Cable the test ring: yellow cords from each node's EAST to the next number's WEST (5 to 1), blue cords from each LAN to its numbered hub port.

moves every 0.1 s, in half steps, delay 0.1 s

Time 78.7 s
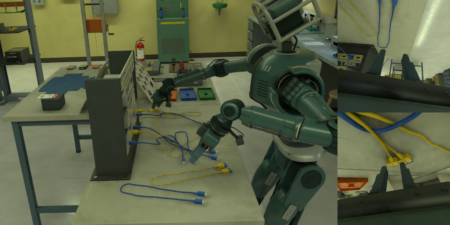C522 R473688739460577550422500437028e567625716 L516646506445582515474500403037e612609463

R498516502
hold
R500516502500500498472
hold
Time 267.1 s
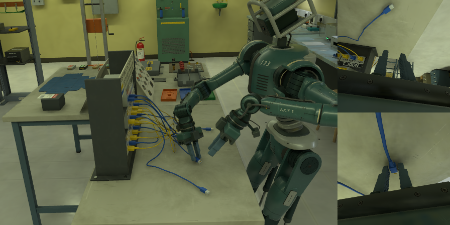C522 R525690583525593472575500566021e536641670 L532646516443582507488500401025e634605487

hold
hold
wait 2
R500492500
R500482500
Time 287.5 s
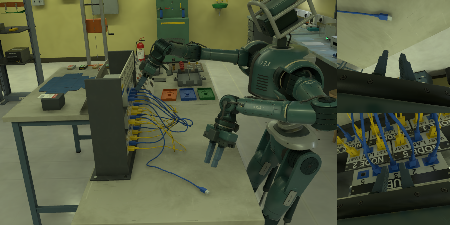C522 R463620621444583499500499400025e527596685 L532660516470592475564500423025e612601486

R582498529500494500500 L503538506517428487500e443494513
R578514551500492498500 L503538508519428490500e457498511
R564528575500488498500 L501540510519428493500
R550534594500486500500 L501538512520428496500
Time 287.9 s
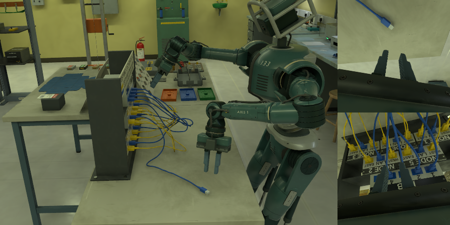C522 R479620629444583497505499400025e529597698 L533668517492597477594500466025e600600488

R544542604500484500500 L499538512520428498500
R542542606502484500500 L497536512520426500500
R542542606502484500500 L497538512520426504500
R542540606500484500500 L495536512520430506500
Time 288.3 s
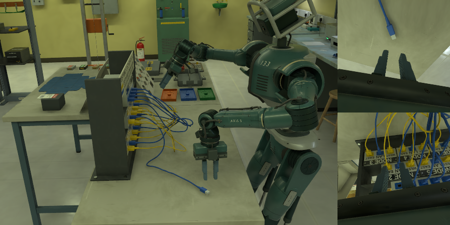C522 R488629651444582491516500401025e540604722 L533676520503599489598499520025e595603489

R541542608500484500500e614506600 L495532510517436507500e510506497
R541540608500484500500 L495528508513444507500
R542540606500484500500 L496520504509460507500
R540540604500484500500 L498512504506476504500
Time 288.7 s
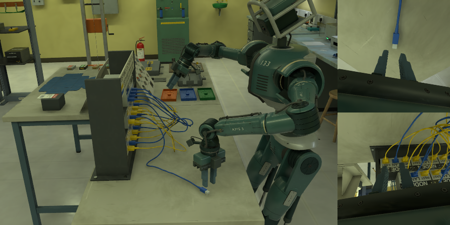C522 R497637674445582484528500404025e564606743 L532683522500600501580500560025e596605489

R536536595500486500500 L500506502502488502500
R531530583500488500500
R523522558500490500500
R513514537500494500500
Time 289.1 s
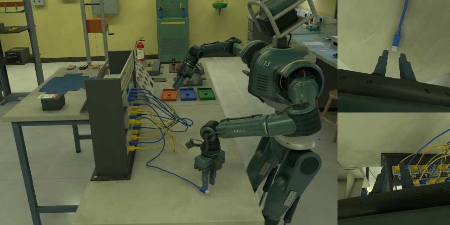C522 R503644691446581478537500407025e589602753 L532684522498600502575500566025e597606489

R507508519
hold
R500500500
hold
L500500500502500500495
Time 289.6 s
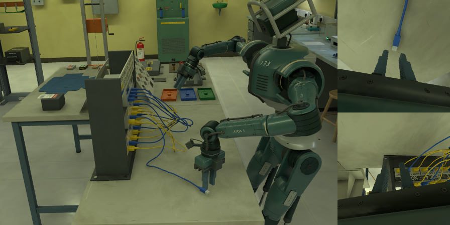C522 R505646696447581477540500408025e595601753 L532684522498600502575500566025e597606489

L500506500
L500514500502500498500
L502524502504502496500
L502530502504500494500
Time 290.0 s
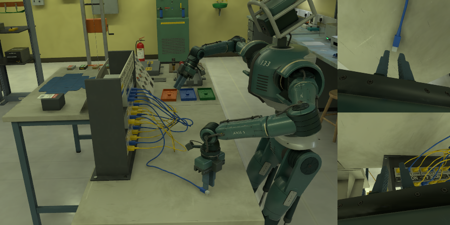C522 R505646696447581477540500408025e595601753 L532686522499600504575498566020e597606489

L502532500502500496500
L500528500
L500520500
L500512500
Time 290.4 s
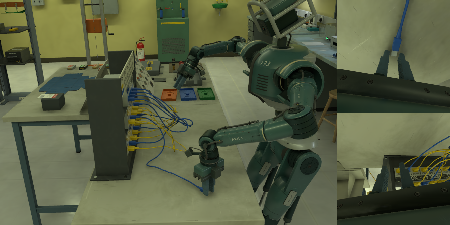C522 R505646696447581477540500408025e595601753 L532692522501600506575495566020e595609490

hold
hold
L500500500500500500480
hold
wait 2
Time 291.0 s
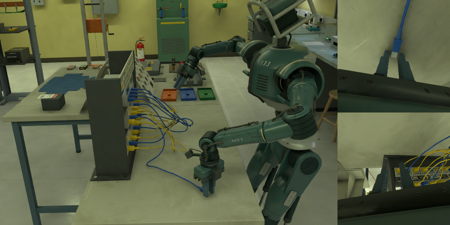C522 R505646696447581477540500408025e595601753 L532693522501600506575495566020e595609490

hold
hold
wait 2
L500490500
L500476500
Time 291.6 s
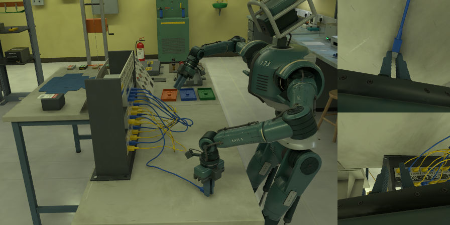C522 R505646696447581477540500408025e595601753 L532693522501600506575495566010e595609490

L500454502
L498438506498504502500
L493430513493510507500
L490430521491518515500e508474495
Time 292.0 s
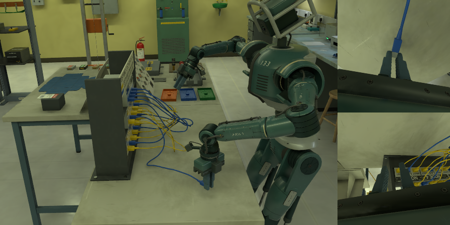C522 R505646696447581477540500408025e595601753 L532684523500600505576496565010e597607489

L487438531486526523500
L483446541484532529500
L480452549483536533500
L478452552485538537500
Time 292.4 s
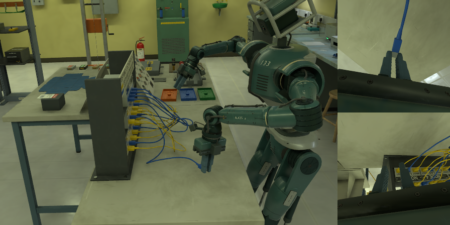C522 R505646696447581477540500408025e595601753 L529671529485599497585515550010e598603489

L478452552487538537500
L478450552489538537500
L478450554493540540500
L477450556495540540500
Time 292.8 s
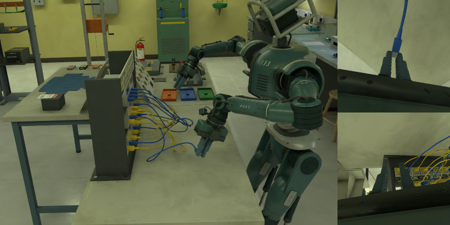C522 R505646696447581477540500408025e595601753 L524661540458591495588542522010e599602488

L479450557497538538500
R500498498 L481448559501538538500
R501494490496500498500 L483448559505540541500e520498498
R504486476490500495500 L483448559507540541500
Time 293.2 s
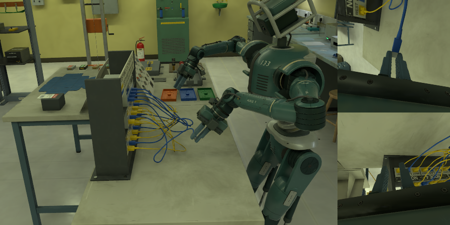C522 R505646696447581477540500408025e595601753 L519650552434575508575566497010e601602488

R506472456481500492500 L483446561509540539500
R507460438473500488500 L485448561511540537500
R508450422465502485500 L487446561515538537500
R511442411461502483500 L487446561517538536500
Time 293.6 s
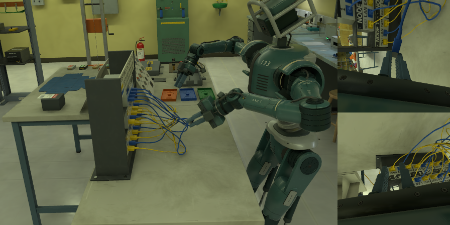C522 R506640687452581467539486409025e591602753 L516639565422552534550585483010e604602487

R512438405459502483500 L489446561519540534500
R512436407457500482500 L491446561521540534500
R512436407457500482500 L493446562523540532500
R512434407457500482500 L495444560526540530500
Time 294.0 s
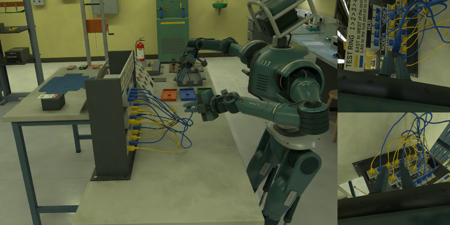C522 R509627668461574445534455417025e582603751 L513627578425526561521597485010e602605487

R510434406457500482500 L495444558528540528500
R509434408457502482500e453498484 L497444558530540527500
R509434408457502484500e455496480 L497444556532540523500
R511434409457500484500 L498446552534540521500
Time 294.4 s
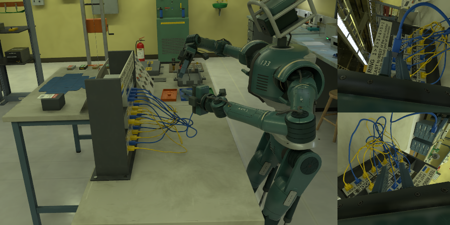C522 R512613648470558424525428435025e572604747 L511615591444497583498600502010e594614491

R511438413459500485500 L498450548531536519500
R511444417463500487500 L499458540527530514500
R514460423471500492500 L502470528519522508500
R516478429478500494500 L501480516514512505500
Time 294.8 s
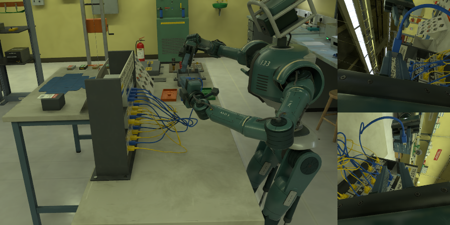C522 R514600630475537411515410459025e561604742 L511605601469472591488596526010e581621498

R515496441488500497500 L499490508508506503500
R514506455 L500498504502502500500
R510510471e483492487
R507508483
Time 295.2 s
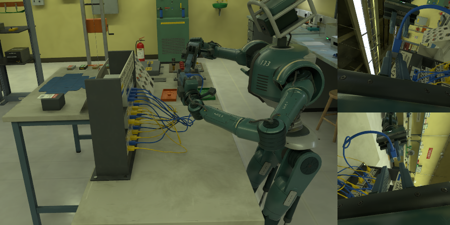C522 R518598617476529407512406468025e554605736 L511602603476465591488594533010e578623501

R505504492500500500500
hold
hold
hold
hold
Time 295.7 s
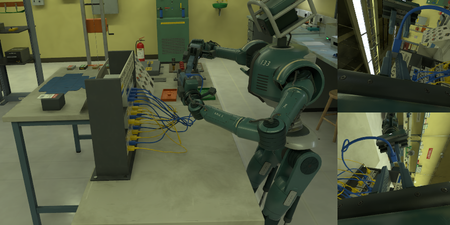C522 R519599615476529407512406468025e553604735 L511602603475466591488594532010e578623501

hold
R497502492500502500497
R495504484500502500497
R496506472498502500500
R495510463498504502500
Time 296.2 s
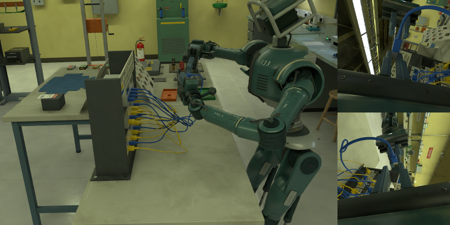C522 R518600612475529407512406468022e551604734 L511602603475466591488594532010e578623501

R497510462
R499510468
R500506478
R499504488500502500500
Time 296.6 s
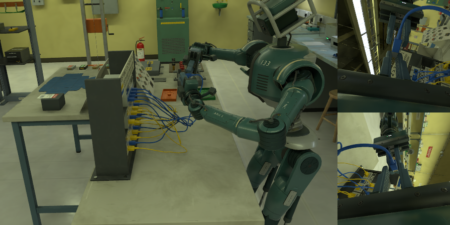C522 R518602605474528407512406468022e546604728 L511602603475466591488594532010e578623501

R498502494
R500502498
hold
hold
R500500500500500500478
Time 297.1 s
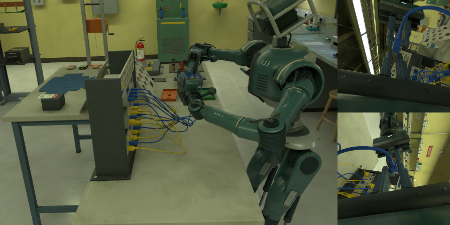C522 R518602604473528408512406468022e544605727 L511602603475466591488594532010e578623501

hold
hold
hold
hold
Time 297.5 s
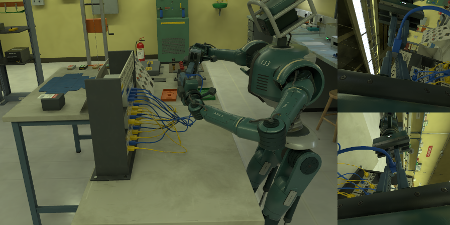C522 R518602604473527408512406469013e544605727 L511602603475466591488594532010e578623501

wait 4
R502502500
hold
hold
hold
R496502504502496498500 L500498498500500500520
R493502507502492496500
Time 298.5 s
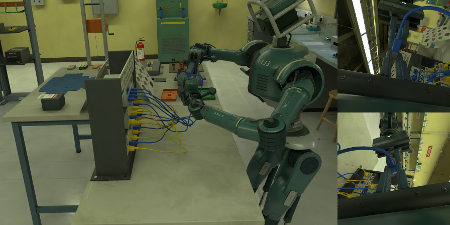C522 R518602604473527408512406469013e544605727 L511603603475466591488594532010e578623501

Re503488506 L500500494
R498498504 L503506486
L508512473
L511516461
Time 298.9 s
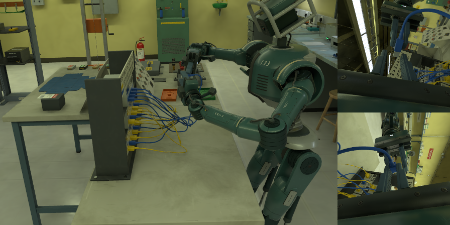C522 R517602605477529407512406468013e545603728 L511603602475466591488594532030e579623500

R500500500 L512522451
L515524441496500498500
L518530431488498495500
R500500500502500500500 L522538424481498492500
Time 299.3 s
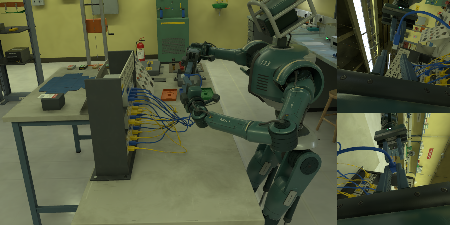C522 R517602605477529407512406468013e545603728 L514607592475467591489594531030e587621495

R494504505506502502500 L525548412469498487500
R487508513512504505500 L524552408461496485500
R483508517514504505500 L520544423465496487500
R482508519516504505500 L515532445473496492500
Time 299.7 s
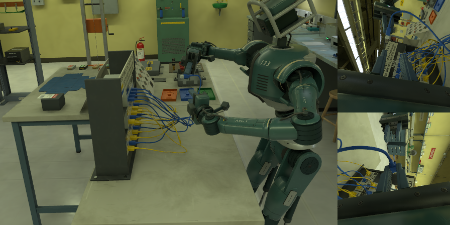C522 R515603606475532409513408464013e545602728 L519616574471488595497599511030e602612488

R480510518516504505500 L510526455476498494500
R481512516516506503500 L512526457478498496500e527474492
R478512518518506505500e500494498 L512526457478498496500e524466496
R474514524522506506500 L512524457478498496500
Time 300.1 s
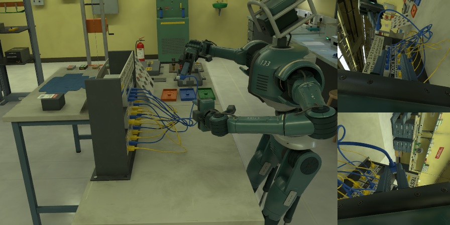C522 R511605610471541414515413453013e546600728 L522623563468507595502600493030e609607486

R469516530526508506500 L510524457480498496500
R469518532528508506500 L509524459480498496500
R463520537533510509500e498472494 L509520461480498498500e518468501
R452524548543512510500 L509518465482498499500e514464503
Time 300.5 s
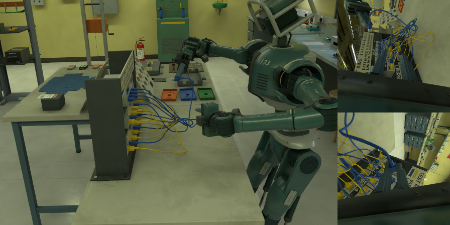C522 R505609615464554424516423438013e545598727 L524628553467522592505597478030e614600486

R443528558549514510500 L508514473488498499500e508474503
R441530561553516508500 L503506486
R440530565554516506500
R441526563554516506500
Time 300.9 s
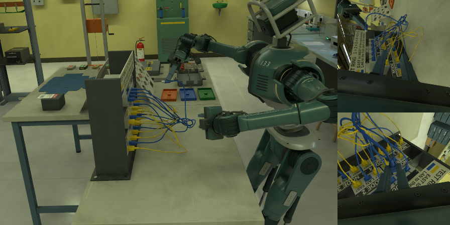C522 R494615626453573450514450415013e543591724 L526631548466530589506595470030e616596486

R441526561552516504500
R441524557548514502500
R440522547540512501500e481480462
R439520535530508502500
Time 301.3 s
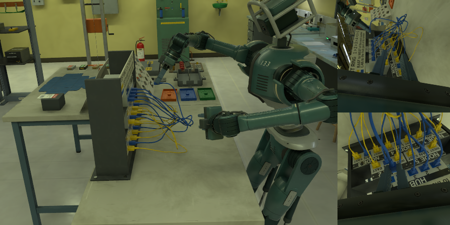C522 R481620639447583485505485401013e539587716 L526631548466530589506595470030e616596486

R440518521518504501500
R443514509
R454510502
R470506500
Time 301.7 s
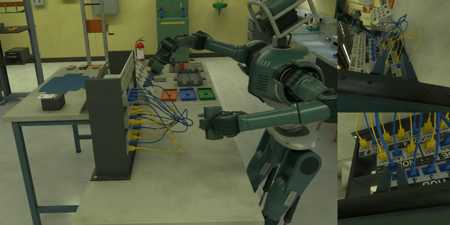C522 R468624644446584500501500400013e535586710 L526631548466530589506595470030e616595486

R484504499
R492502499
R498500500
hold
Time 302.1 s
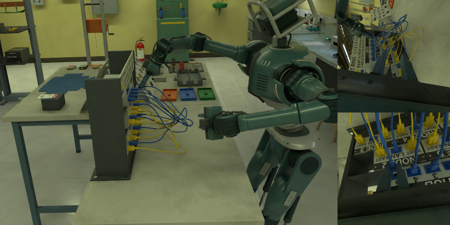C522 R464625644446584499501500400013e534587708 L526631548466530589506595470030e616595486

hold
hold
R492498501502502500500
R486498501
R486498501
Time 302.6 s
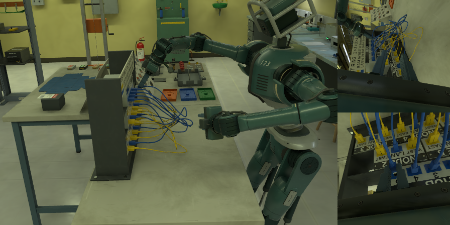C522 R463625644446584500500501400013e534587707 L526631548466530589506595470030e616595486

R488500501
R490500499
R488500499
R482500501
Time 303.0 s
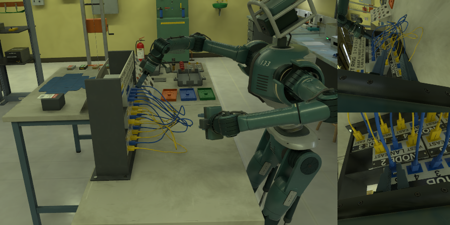C522 R460625644446584500500501400013e533587705 L526631548466530589506595470030e616595486

R478502500
R476502502
R476504502
R476504502
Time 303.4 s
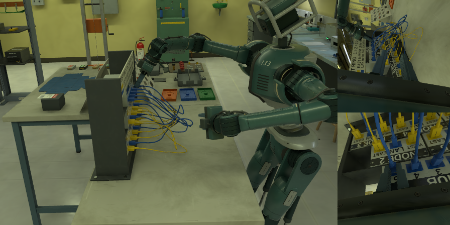C522 R458624644447585500500501400013e532587703 L527630548466530589506595470030e616595486

R476506502
hold
R482504503
R486504503e504494504
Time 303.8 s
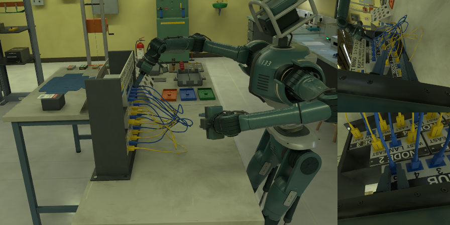C522 R457624644447585501500501400013e532588702 L527630548466530589505595470030e616595486

R492502501
R494502502
hold
hold
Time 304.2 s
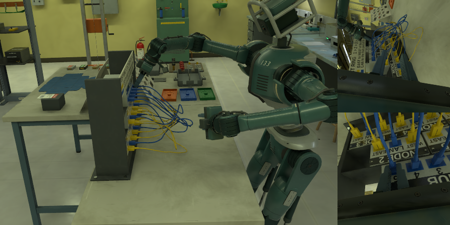C522 R457625644446584500500501400013e532586703 L526631548466530589506595470030e616595486

R496500500
R500500500500500502512
hold
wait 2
R500498500
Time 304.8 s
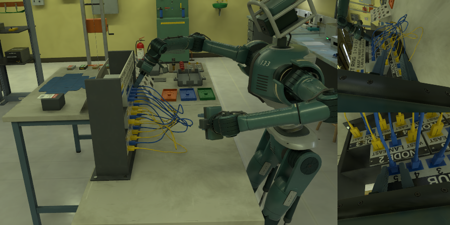C522 R457624644446584500500501400025e532586703 L526631548466530589506595470030e616595486

R502494500
R508488499
R524480498
R542476499
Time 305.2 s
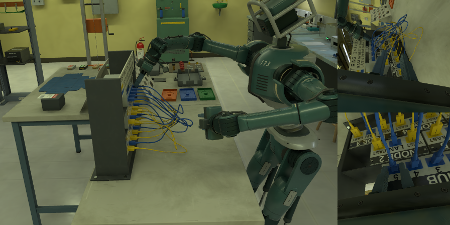C522 R458623644445584500500501400025e533586704 L526631548466530589506595470030e616595486

R566474499
R590478499
R608484499e528482544
R619490498e529482540
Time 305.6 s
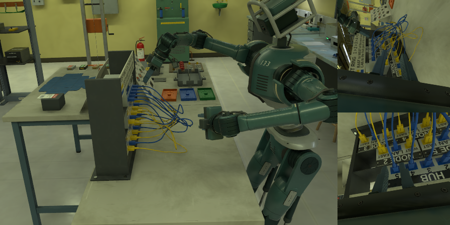C522 R471618644445584500501501400025e536584710 L526631548466530589506595470030e616595486

R612494499e523486532
R596496498e518490524
R570498498e513490515
R544500500
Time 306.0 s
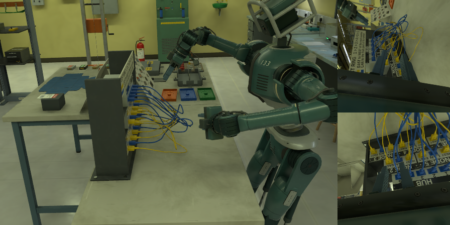C522 R494616644445583500500501400025e541580717 L526631548466530589506595470030e616595486

R520498500
hold
hold
hold
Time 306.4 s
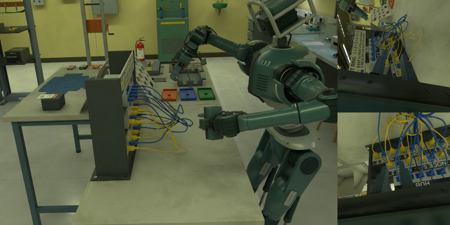C522 R500616644445584500500501400025e542579718 L526631548466530589506595470030e616595486

R500502500
hold
hold
hold
hold
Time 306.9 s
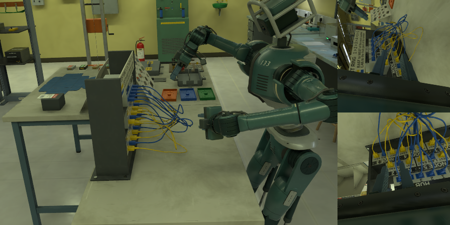C522 R500616644445584500500501400025e542579718 L526631548466530589506595470030e616595486

hold
hold
hold
hold
